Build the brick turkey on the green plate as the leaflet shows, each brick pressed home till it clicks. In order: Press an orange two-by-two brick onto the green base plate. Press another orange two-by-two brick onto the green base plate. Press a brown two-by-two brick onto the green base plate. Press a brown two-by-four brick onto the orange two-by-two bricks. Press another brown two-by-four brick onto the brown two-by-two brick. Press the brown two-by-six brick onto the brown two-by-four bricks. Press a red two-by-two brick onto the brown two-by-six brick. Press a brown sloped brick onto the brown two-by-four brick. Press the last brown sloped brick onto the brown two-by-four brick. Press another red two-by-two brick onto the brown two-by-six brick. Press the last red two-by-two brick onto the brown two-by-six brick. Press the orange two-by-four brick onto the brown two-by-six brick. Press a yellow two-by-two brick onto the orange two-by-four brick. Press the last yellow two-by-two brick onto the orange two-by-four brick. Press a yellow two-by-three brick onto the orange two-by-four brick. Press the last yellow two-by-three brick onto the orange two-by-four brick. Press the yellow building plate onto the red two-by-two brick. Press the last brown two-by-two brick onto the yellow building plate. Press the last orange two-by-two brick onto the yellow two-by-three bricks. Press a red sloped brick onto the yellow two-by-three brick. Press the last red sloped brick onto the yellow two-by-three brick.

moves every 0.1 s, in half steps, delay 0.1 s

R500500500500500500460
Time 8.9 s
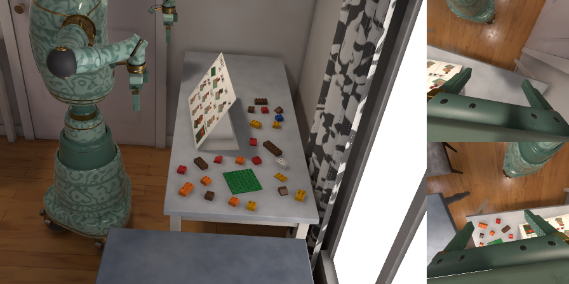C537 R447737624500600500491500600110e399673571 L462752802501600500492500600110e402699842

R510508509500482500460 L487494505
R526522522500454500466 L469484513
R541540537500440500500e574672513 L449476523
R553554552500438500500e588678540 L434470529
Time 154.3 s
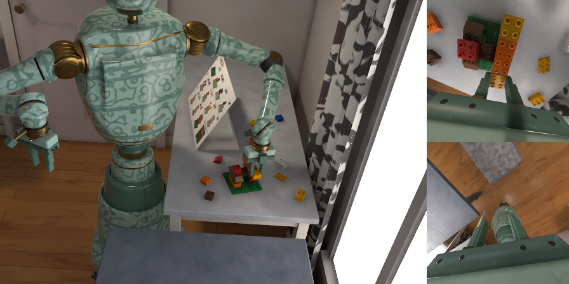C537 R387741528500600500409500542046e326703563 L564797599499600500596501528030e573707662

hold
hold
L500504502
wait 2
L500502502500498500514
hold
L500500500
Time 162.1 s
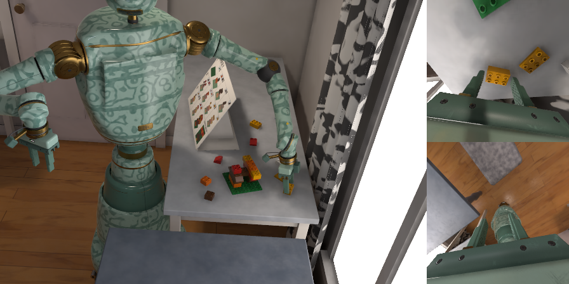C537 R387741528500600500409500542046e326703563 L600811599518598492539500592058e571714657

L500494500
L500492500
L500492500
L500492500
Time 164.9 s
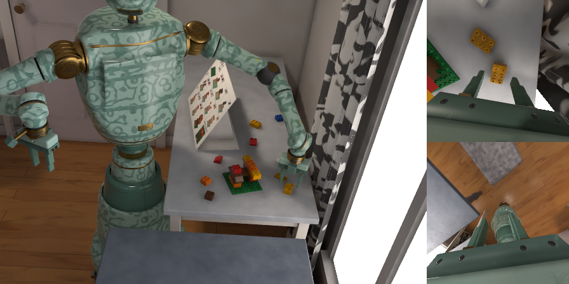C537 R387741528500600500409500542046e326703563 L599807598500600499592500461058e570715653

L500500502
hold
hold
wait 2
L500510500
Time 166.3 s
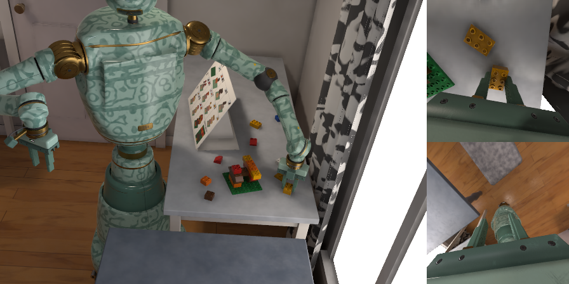C537 R387741528500600500409500542046e326703563 L599813598500600500592500461031e568719649

L500504500500500500500
hold
hold
L496480500500496500500
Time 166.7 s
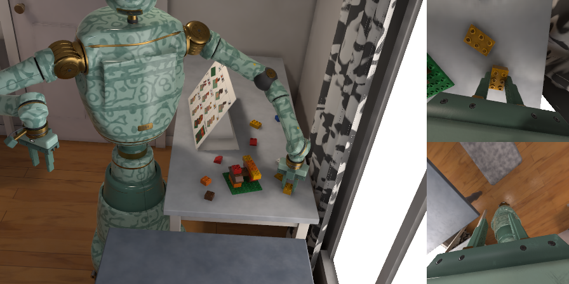C537 R387741528500600500409500542046e326703563 L599813598500600500592500461031e568719649

L490458496500490500500
L468444485500484502500
L443440470500480502500e514462514
L429448464500478500500e512466502
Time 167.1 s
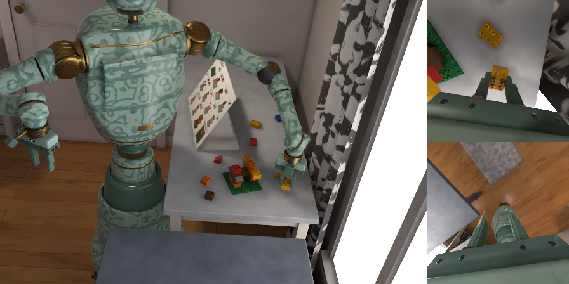C537 R387741529500600500409500542046e326703563 L594804596500600500595500469031e570714653

L423456462500478500500
L419462462500480502500
L419464460500480502500
L417466460500478502500
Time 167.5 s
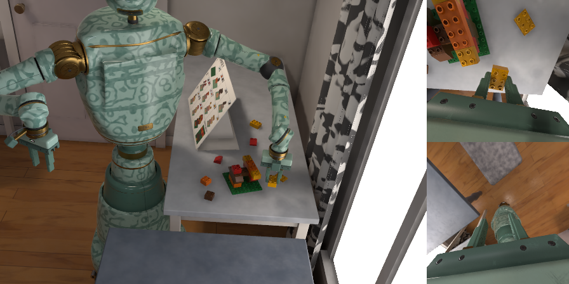C537 R387741528500600500409500542046e326703563 L575793586500600499599500487031e572708651

L417466460500478502500
L419466460502478500500
L421468460502478500500
L433472466500480500500
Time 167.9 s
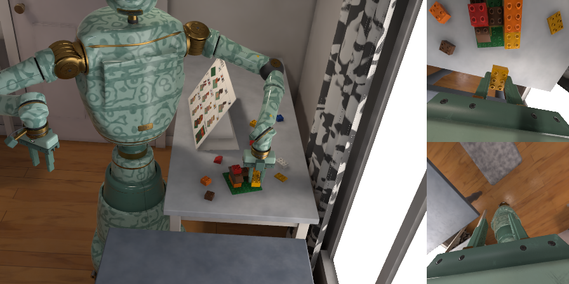C537 R387741528500600500409500542046e326703563 L559787578500600500600500503031e571707646

L447478474500480500500
L470488487
hold
L500500500498500502500
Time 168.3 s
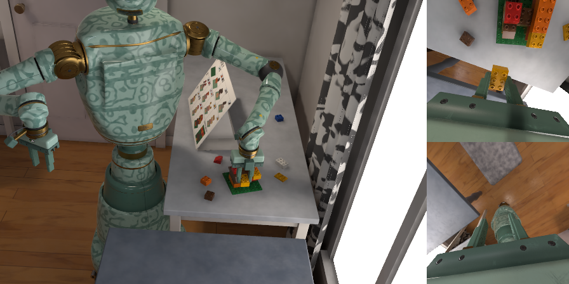C537 R387741528500600500409500542046e326703563 L550783574500600500599500513031e570706639

hold
L502498502500500500500
hold
L500500500
L500500500 B494504506
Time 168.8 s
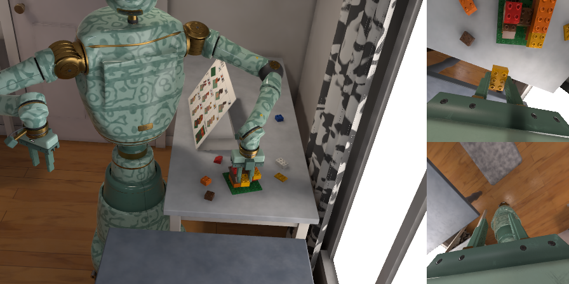C537 R387741528500600500409500542046e326703563 L550783574500600500599500514031e570706639

B484511517
B474517526
B467521531
B466522533
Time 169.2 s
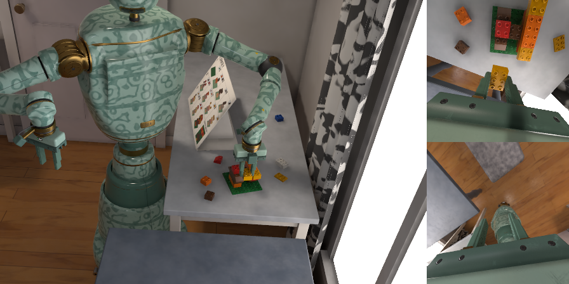C537 R395741536500600500407500536046e333703567 L555783590500600500598500519031e571706661

B469520531
B476515524
B487508513
hold
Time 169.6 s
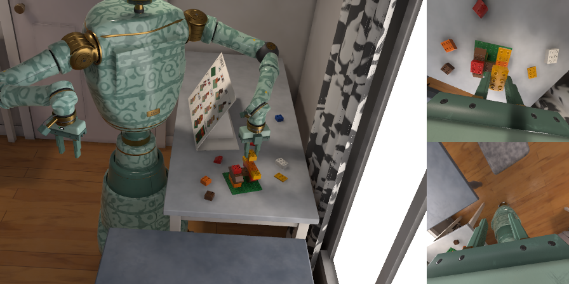C537 R404741547500600500404500529046e338703572 L559783613500600499596501527031e570706681

hold
hold
hold
hold
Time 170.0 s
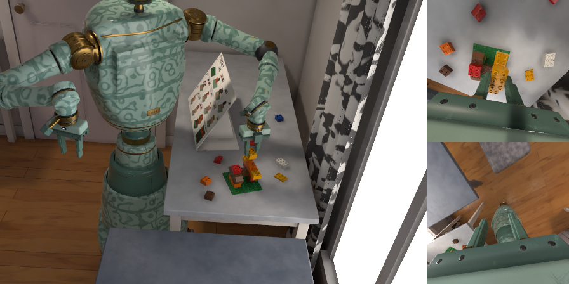C537 R405741547500600500404500528046e339703572 L559783615500600500596500528031e570706683

hold
hold
L500510502
L501518504
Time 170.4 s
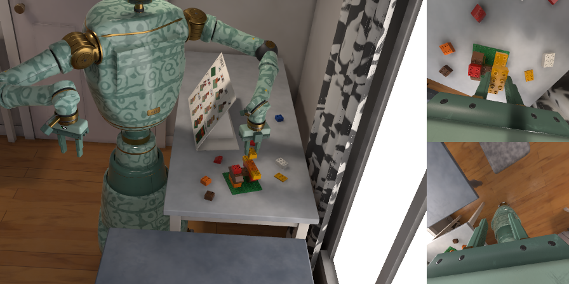C537 R405741547500600500404500528046e339703572 L559783615500600500596500528031e570706683

L501518504
L500512502500498500500
hold
hold
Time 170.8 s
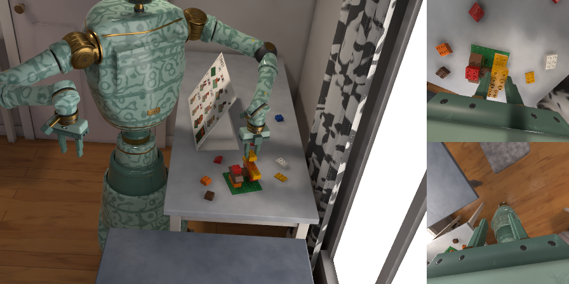C537 R405741547500600500404500528046e339703572 L560787615500600500596500528031e569708682

L500500500
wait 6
L500498502
hold
L500500502
L500500502
hold
hold
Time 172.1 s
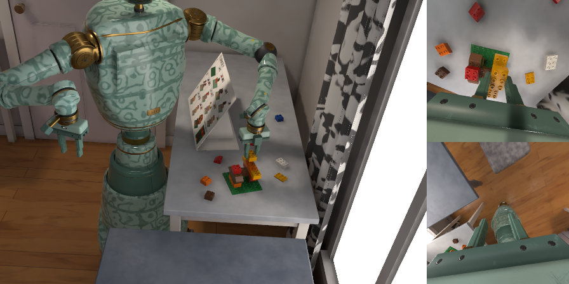C537 R405741547500600500404500528046e339703572 L560787616500600500596500528030e569708683

L500508502
L500516502
L498516502
L498512502
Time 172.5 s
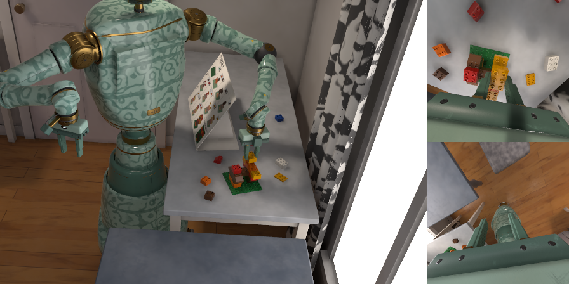C537 R405741547500600500404500528046e339703572 L560790616500600500596500529030e569709683

L500508500
L500506500
hold
L500504502
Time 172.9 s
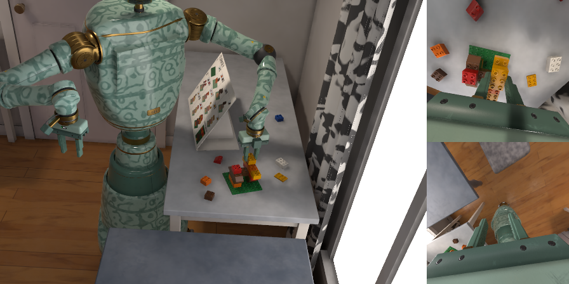C537 R405741547500600500404500528046e339703572 L559791616500600500596500528030e568710682

L500508502
L500512502502502500500
L500520500
L500528500500500500500
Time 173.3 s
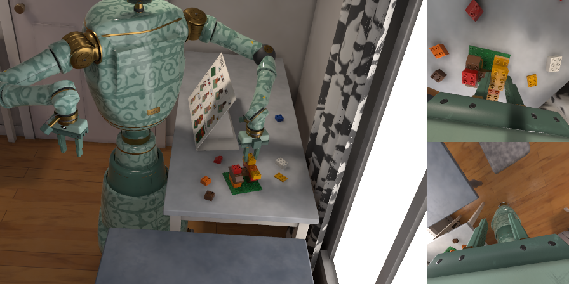C537 R404741547500600500404500528046e339703572 L559792616500600500596500528030e568711682

hold
hold
hold
L500514500
L500506500
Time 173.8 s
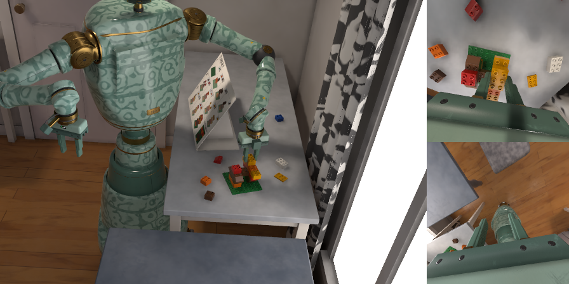C537 R404741547500600500404500528046e339703572 L559792616500600500596500528030e568711681

L500504500
L500502500500500500514
hold
L500500500
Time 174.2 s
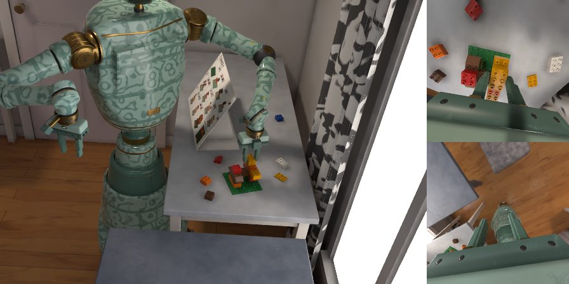C537 R405741547500600500404500528046e339703572 L559793616500600500596500528044e568711682

hold
L500492502
L501474504500498500500
L506458511500494500500
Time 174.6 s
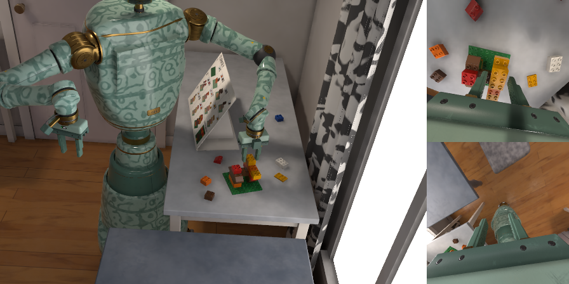C537 R405741547500600500404500528046e339703572 L560790616500600500596500529044e569710682

L519462542500490500500
L534476575500486500513
L541496592500484500500
L542510595500484500500
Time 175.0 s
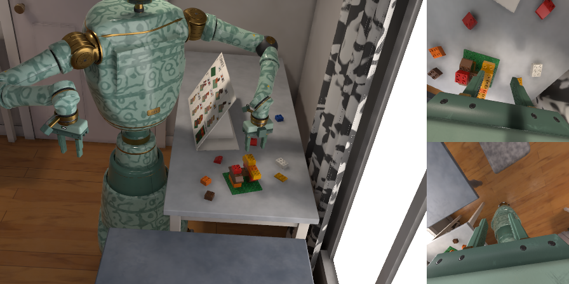C537 R405741547500600500404500528046e339703572 L566785630500600500593500538057e571705697

L540516594502484500500
L536518594502484500500
L532518595500484502500
L526518598500486502500
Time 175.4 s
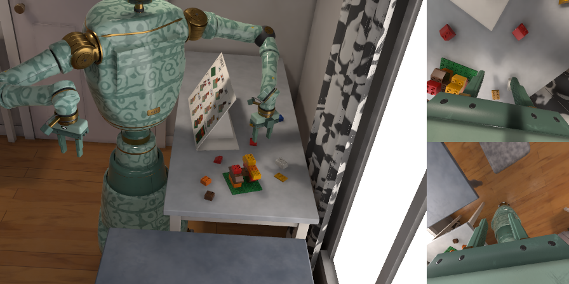C537 R405741547500600500404500528046e339703572 L573788648500600500588500548057e569703711

L521520601500486500500
L515520600500484500500
L509518599500484500500
L503518600500484500500
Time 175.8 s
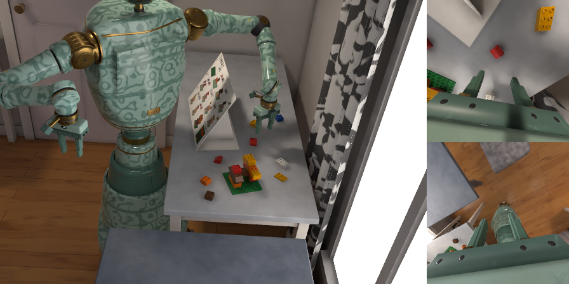C537 R405741547500600500404500528046e339703572 L577793670499600500582501558057e565698726

L497518601502484500500
L492518602502486500500
L491520600500486500500
L489524596500484500500
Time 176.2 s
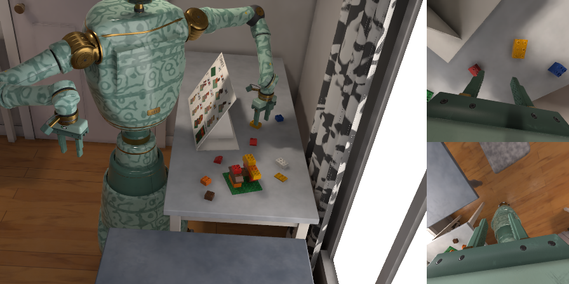C537 R405741547500600500404500528046e339703572 L576797693499600500574500567057e559691738

L492530582500484500500
L495534562500486498500
L498532534500488498500
L498526512500492500500
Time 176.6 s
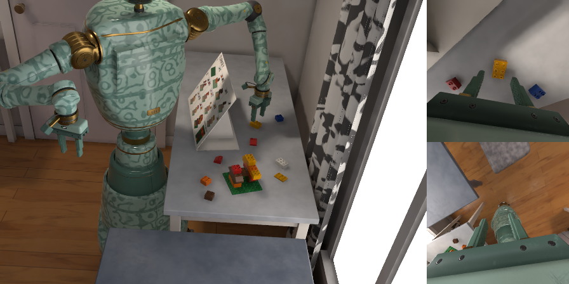C537 R405741547500600500404500528046e339703572 L575804709500600500566500575057e556688742

L498516502500496500500
hold
hold
L500498500
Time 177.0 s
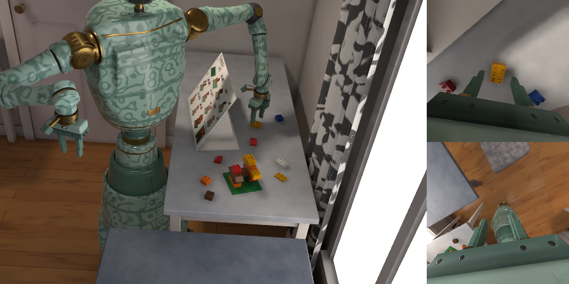C537 R405741547500600500404500528046e339703572 L575807709500600500564500577057e557690741

hold
hold
L500508500
L498518500500498500500
L498524500
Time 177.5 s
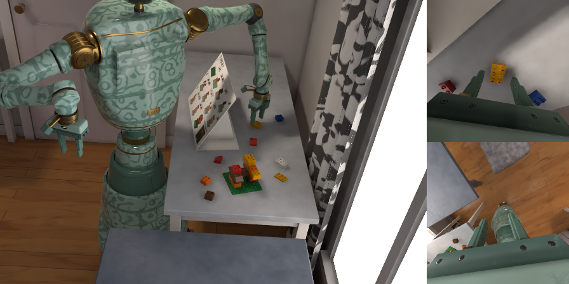C537 R405741547500600500404500528046e339703572 L575808709500600500564500577057e557690741

L500522500
L500516500
L500512500500500500460
L498508500500500500460
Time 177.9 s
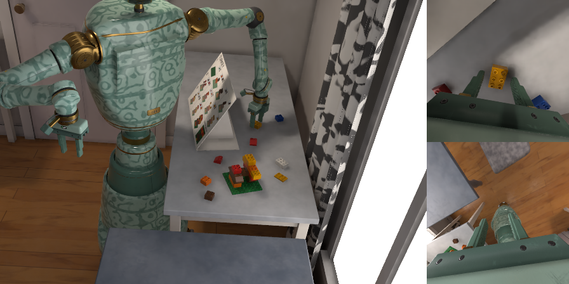C537 R405741547500600500404500528046e339703572 L575813709500600500563500577049e559694738

L500504500500500500460
L500500500500500500490
L500500500500500500490
L502500502500500500490
hold
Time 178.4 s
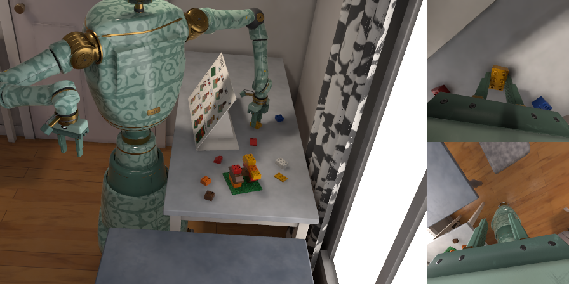C537 R405741547500600500404500528046e339703572 L575813709500600500563500577030e559694738

L500500500
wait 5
L498502500
hold
hold
hold
L501478496500504500500
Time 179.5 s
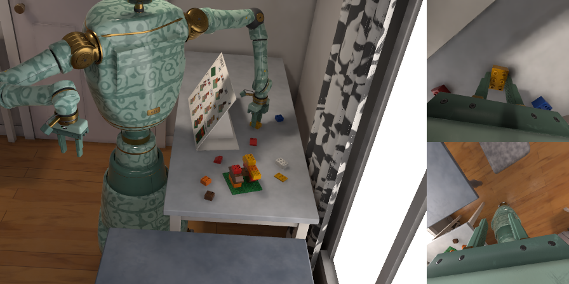C537 R405741547500600500404500528046e339703572 L575813709500600500563500577030e559694738

L503454484500508500500
L504444452500510500500
L508450420500514500500
L513460405502514500500
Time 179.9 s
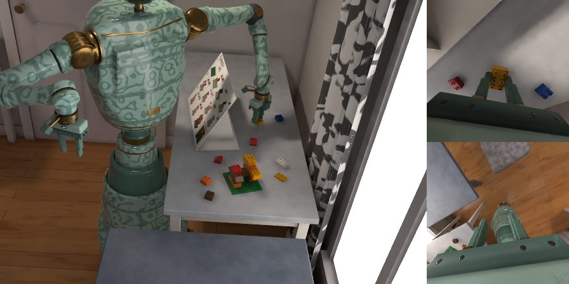C537 R405741547500600500404500528046e339703572 L575804702500600500568500573030e558691740

L514468399500514502500
L512474397500514500500
L508476396500516500500e528526446
L506476395500516500500e529522438
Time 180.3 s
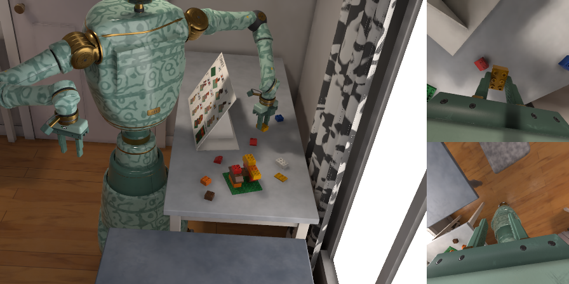C537 R405741547500600500404500528046e339703572 L578797679500600500576500565030e562695733

L504476395500514500500
L496478396500514500500
L490476397498514500500
L485474398498514500500
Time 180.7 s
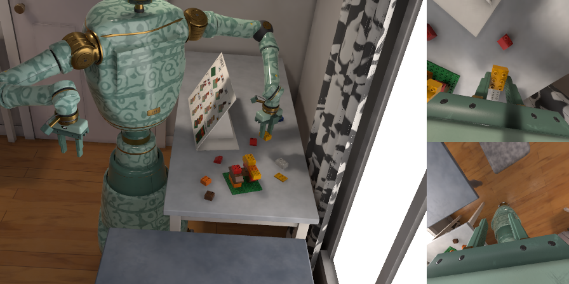C537 R405741547500600500404500528046e339703572 L578792656499600500583500556030e568700719

L481474397500516498500
L475476398500514498500
L471478400500514500500
L469476401498516500500
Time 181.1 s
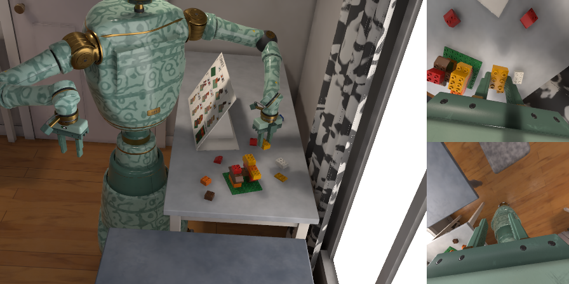C537 R405741547500600500404500528046e339703572 L573786630500600501590500545030e571704697

L464476402498514500500
L464480402500514500500
L466490407500516500500
L474514428498514500500
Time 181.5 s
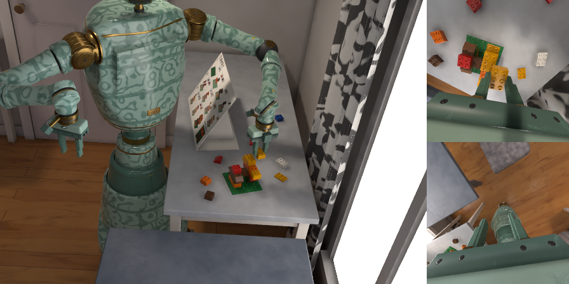C537 R405741547500600500404500528046e339703572 L566782611500600501594500535030e570705682

L483536456498512500500
L493540483
L498532498
L500518502
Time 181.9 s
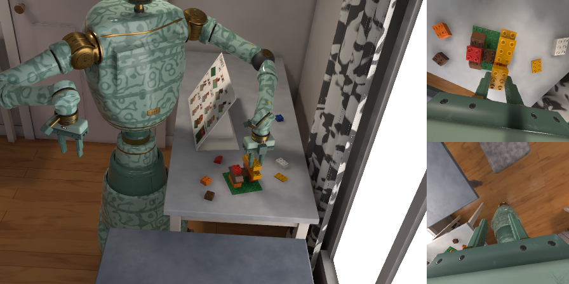C537 R405741547500600500404500528046e339703572 L563790603500600500596500529030e565711670

Le500496498
hold
hold
hold
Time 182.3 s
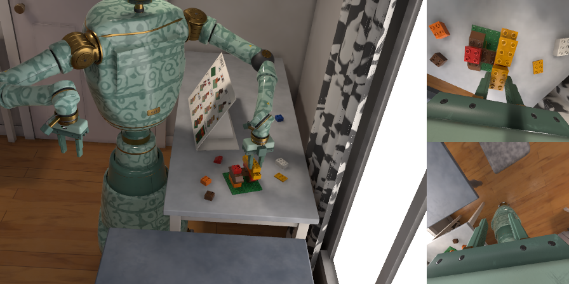C537 R405741547500600500404500528046e339703572 L563790603500600500596500529030e565710670

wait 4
L502498502
hold
hold
hold
L499500506
L500502512
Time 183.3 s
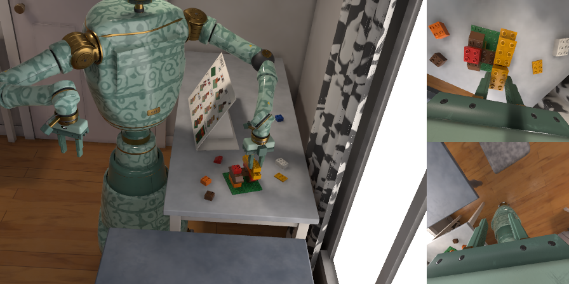C537 R405741547500600500404500528046e339703572 L563790603500600500596500529030e566710670

L500504510
L499504504
L500504500
L500506500
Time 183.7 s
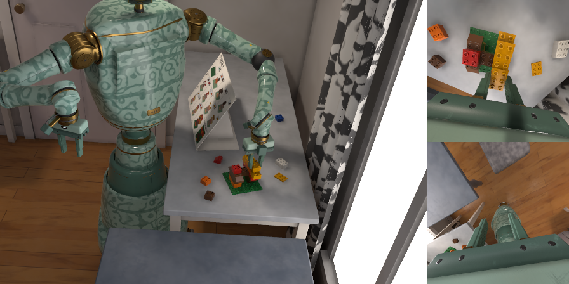C537 R405741547500600500404500528046e339703572 L563791605500600500596500529030e566711672

L500508502
L500512502
L500520502
L499528504
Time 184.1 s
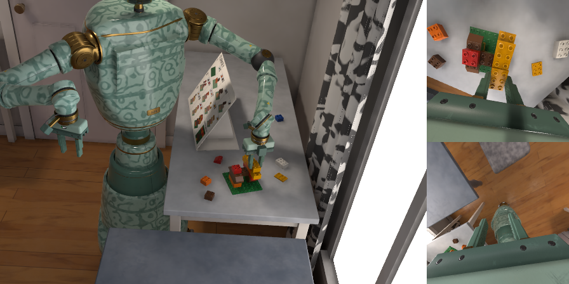C537 R404741547500600500404500528046e339703572 L563791604500600500596500529030e566711671

L499530504
hold
hold
L499516504
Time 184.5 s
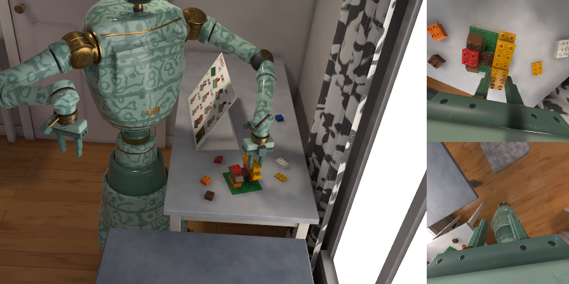C537 R404741547500600500404500528046e339703572 L563791604500600499596500529030e566711671

L499504504
L497498504
L497494504
L498492502
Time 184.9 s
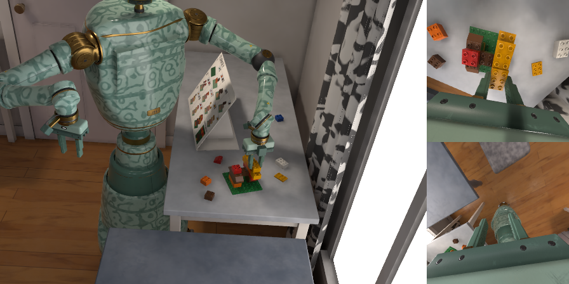C537 R405741547500600500404500528046e339703572 L563791605500600500596500529030e566711672

hold
L498502500
L500504502
L500504502
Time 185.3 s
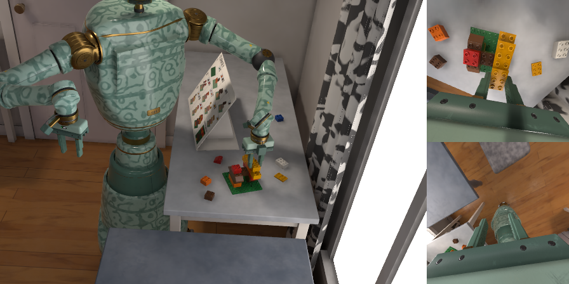C537 R405741547500600500404500528046e339703572 L563791605500600500596500529030e566711672

L500506502
L500508500
L500510500
L500518502
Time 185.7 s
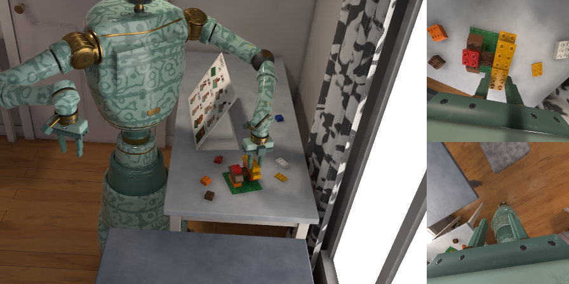C537 R405741547500600500404500528046e339703572 L563792605500600500596500529030e566711672

L500526502
L500524502
hold
hold
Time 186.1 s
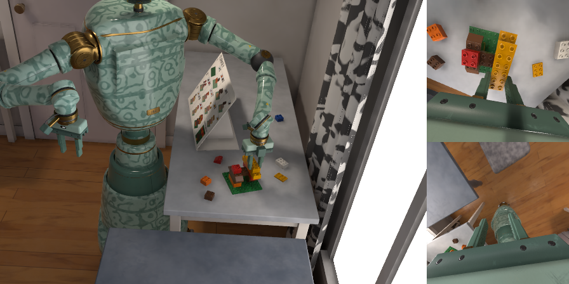C537 R404741547500600500404500528046e339703572 L563793605500600500596500529030e565712671

L499514504
L499506504
L500504502
L498504502500500500515
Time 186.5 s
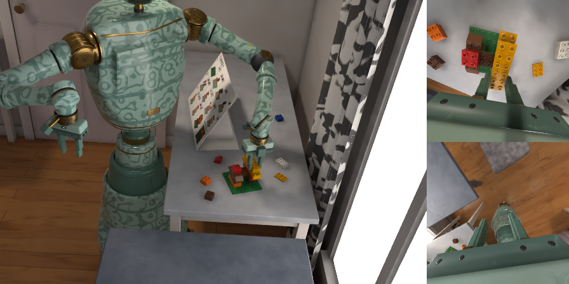C537 R405741547500600500404500528046e339703572 L563793605500600500596500529030e566712672

L500502502
L500498500
hold
L500492502
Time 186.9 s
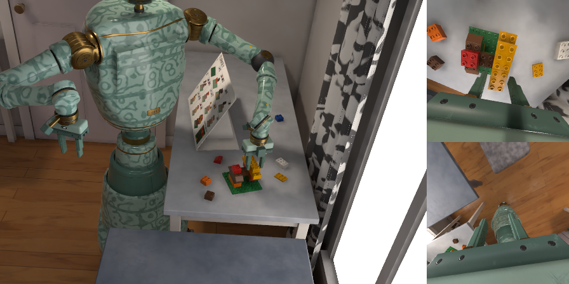C537 R405741547500600500404500528046e339703572 L563793605500600500596500529045e566712672

L500476502500498500500
L508458503500492500500
L534452516500486500500
L560456527500480500512
